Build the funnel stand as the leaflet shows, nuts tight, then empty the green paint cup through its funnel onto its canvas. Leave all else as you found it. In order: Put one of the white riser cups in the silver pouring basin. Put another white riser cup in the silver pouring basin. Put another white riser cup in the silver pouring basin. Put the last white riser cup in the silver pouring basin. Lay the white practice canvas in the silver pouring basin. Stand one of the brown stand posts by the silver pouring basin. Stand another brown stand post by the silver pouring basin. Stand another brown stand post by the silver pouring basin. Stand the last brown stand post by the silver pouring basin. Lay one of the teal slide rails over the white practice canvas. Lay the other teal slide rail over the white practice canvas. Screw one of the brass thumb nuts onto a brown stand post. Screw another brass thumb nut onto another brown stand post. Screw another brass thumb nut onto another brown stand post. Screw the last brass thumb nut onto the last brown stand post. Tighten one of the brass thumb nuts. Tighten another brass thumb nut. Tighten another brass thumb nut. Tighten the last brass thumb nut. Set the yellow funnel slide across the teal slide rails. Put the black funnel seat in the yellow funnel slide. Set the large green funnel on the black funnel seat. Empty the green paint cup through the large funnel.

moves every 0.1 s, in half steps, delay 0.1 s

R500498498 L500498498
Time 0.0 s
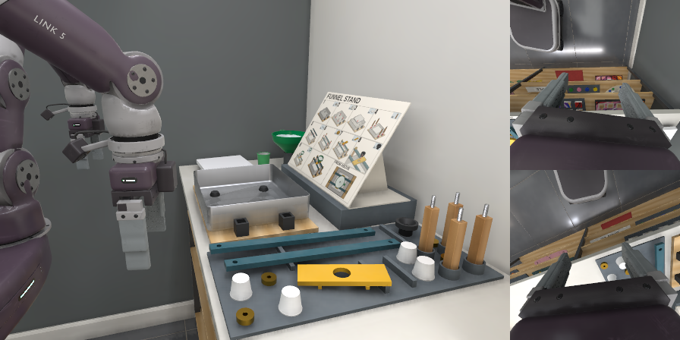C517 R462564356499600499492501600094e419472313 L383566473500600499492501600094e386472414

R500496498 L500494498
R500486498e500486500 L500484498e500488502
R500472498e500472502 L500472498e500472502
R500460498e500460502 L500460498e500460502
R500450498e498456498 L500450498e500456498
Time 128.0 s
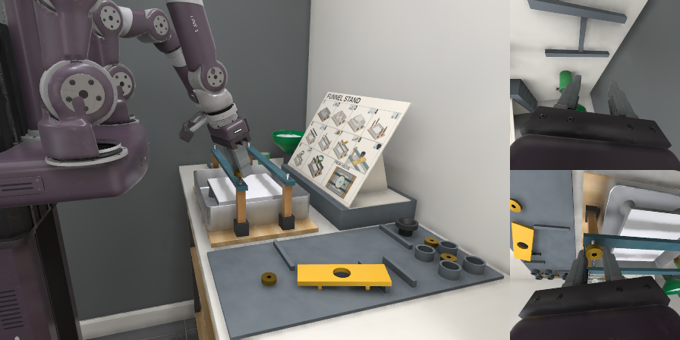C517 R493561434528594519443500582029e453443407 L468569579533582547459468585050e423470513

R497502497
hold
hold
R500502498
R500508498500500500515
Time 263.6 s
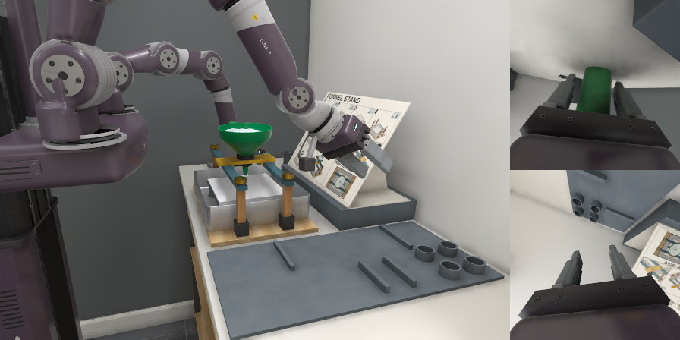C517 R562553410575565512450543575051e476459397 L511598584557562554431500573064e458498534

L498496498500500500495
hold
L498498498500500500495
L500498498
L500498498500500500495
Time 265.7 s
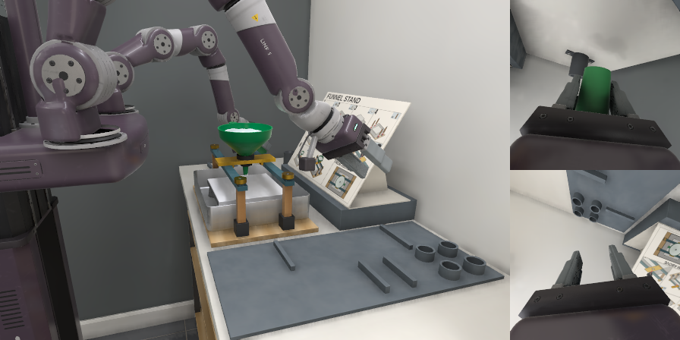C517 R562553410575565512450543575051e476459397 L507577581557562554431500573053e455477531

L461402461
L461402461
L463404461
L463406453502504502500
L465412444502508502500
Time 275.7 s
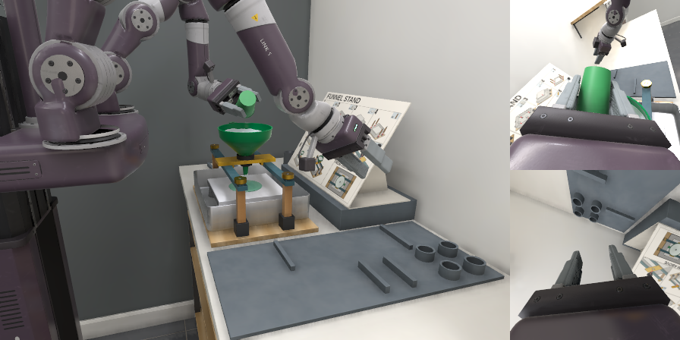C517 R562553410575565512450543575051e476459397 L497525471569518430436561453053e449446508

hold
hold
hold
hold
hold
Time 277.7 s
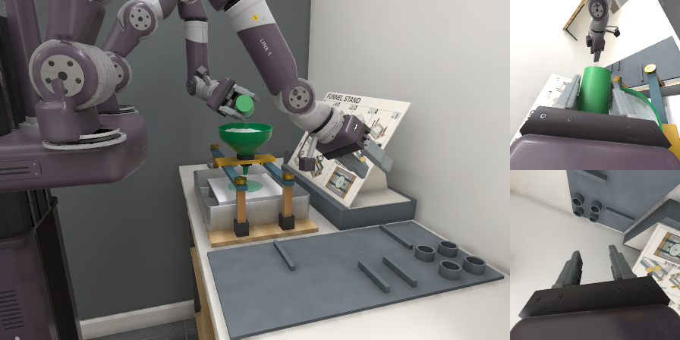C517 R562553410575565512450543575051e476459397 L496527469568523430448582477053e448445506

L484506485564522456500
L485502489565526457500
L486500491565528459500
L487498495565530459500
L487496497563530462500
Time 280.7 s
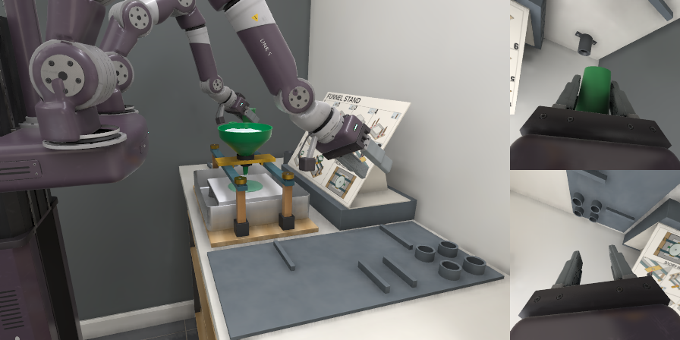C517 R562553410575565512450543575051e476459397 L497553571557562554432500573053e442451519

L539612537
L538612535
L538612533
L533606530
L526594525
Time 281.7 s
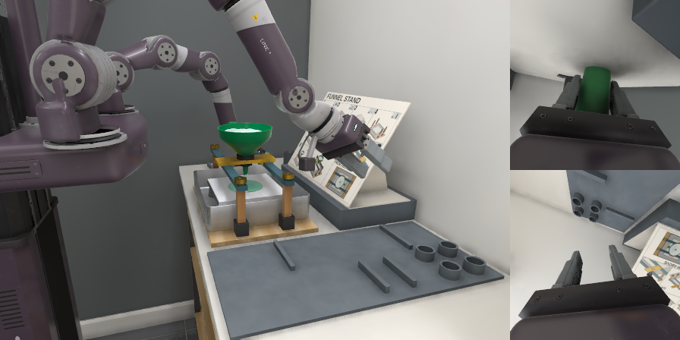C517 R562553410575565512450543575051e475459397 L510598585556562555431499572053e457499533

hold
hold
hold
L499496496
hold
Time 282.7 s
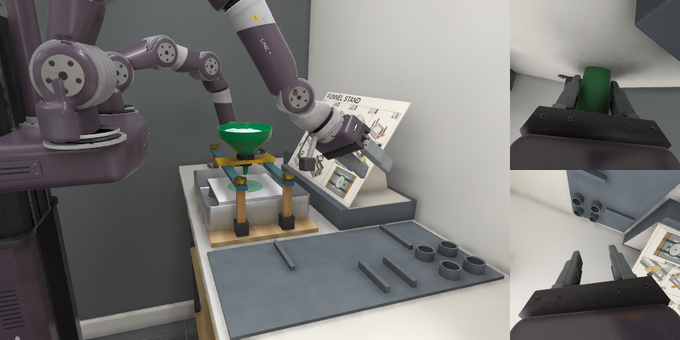C517 R562553410575565512450543575051e476459397 L510598584556562555430499572053e457499533

hold
hold
hold
hold
hold
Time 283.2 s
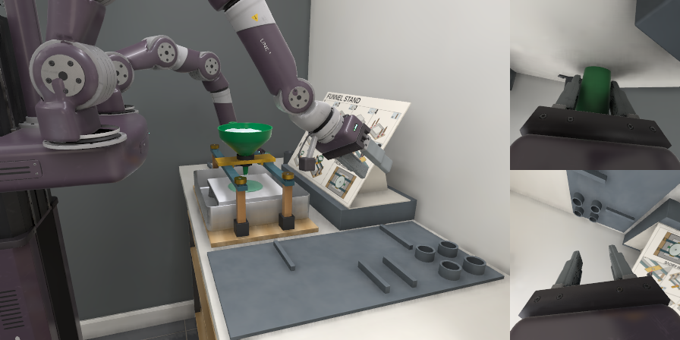C517 R562553410575565512450543575051e476459397 L510598584556562555430499572053e457499533

hold
L498498498500500500521
hold
hold
hold
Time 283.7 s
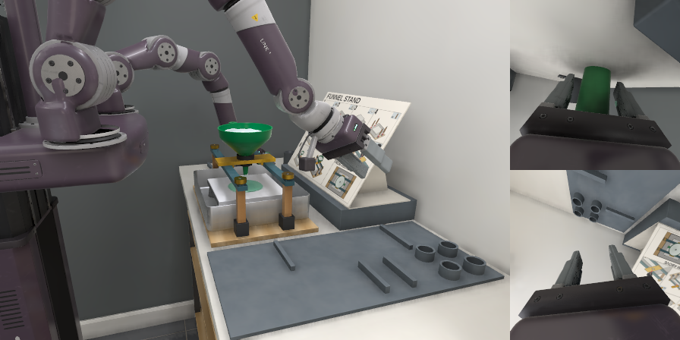C517 R562553410575565512450543575051e476459397 L510598584556562555430499572074e457499533

L500496498
L490482490
L477464478
L467446468
L464434465
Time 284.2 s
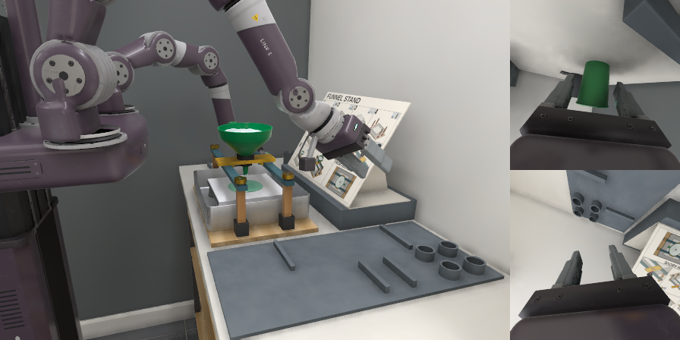C517 R562553410575565512450543575051e476459397 L507593581556562555430499572074e457494532

L471424469
L481420479
L490430490
L495444497
L498466500
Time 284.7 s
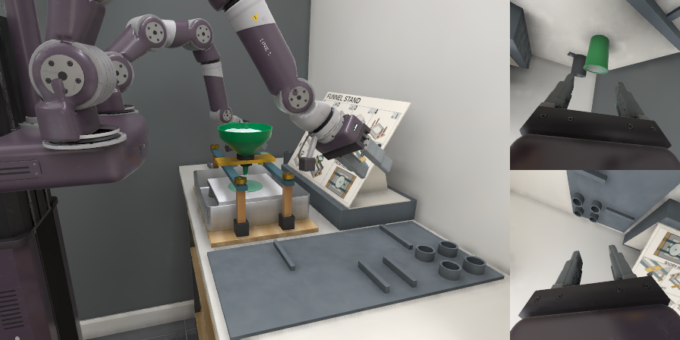C517 R562553410575565512450543575051e476459397 L502575576556562555430499572074e452475528

hold
hold
L500498498
hold
hold
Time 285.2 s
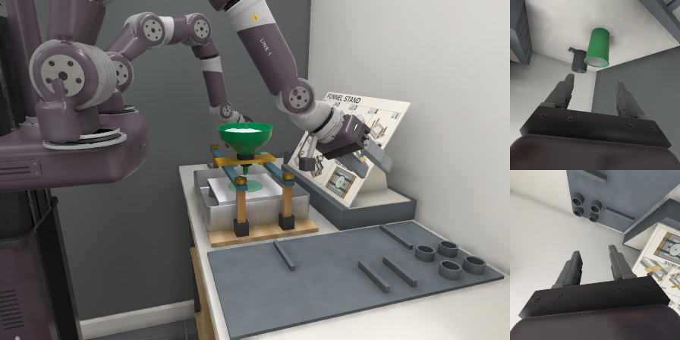C517 R562553410575565512450543575051e476459397 L502573576556562555430499572074e451472527

hold
hold
hold
hold
hold
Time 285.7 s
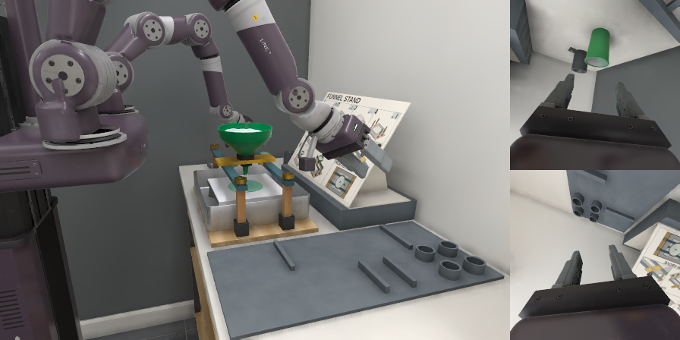C517 R562553410575565512450543575051e476459397 L502573576556562555430499572074e451472527

hold
hold
hold
hold
hold
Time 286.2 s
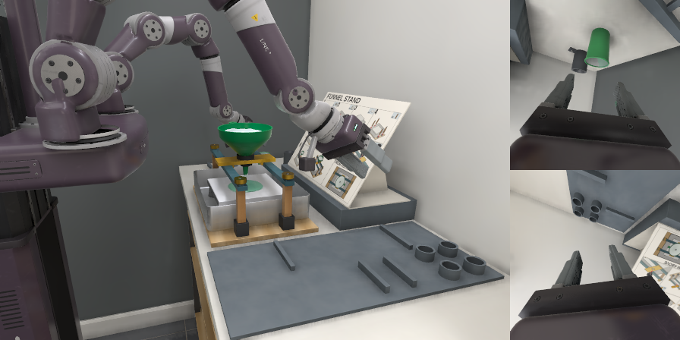C517 R562553410575565512450543575051e476459397 L502573576556562555430499572074e451472527

hold
hold
hold
hold
hold
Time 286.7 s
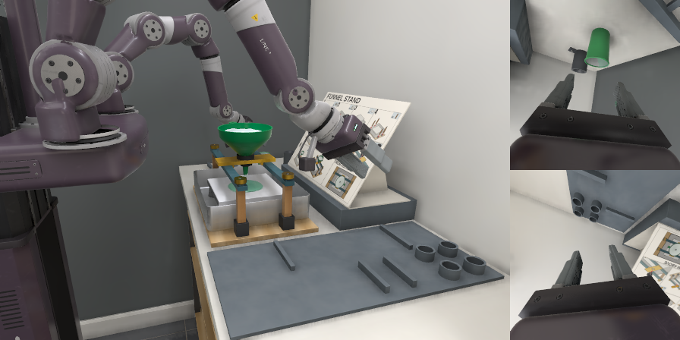C517 R562553410575565512450543575051e476459397 L502573576556562555430499572074e451472527

done
